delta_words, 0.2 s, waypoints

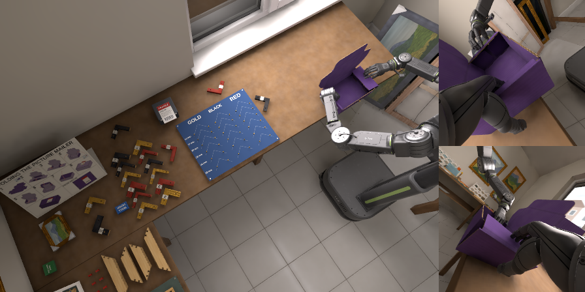R 883 1622 981, -59 79 -18, -76 -62 -21, 59, tips 13 10 106, 18 81 106, 3 82 105, -10 80 102, -23 81 90. L 651 1667 835, -6 100 -3, -81 -6 -59, 50, tips 13 -8 104, 18 -70 106, 3 -71 105, -11 -71 102, -23 -73 92. Base. Camera 2444, -1 95 32, 100 1 0

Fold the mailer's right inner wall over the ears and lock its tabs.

R left 7 up 1 near 2 tipaway 2 tipright 6 close 9t500504499i499493500m500497500r500497500l500497501 L left 1 down 13 near 3 tipnear 1 tipleft 1 open 5t500500500i500489499m500500501r500499500l500500500 B500500500
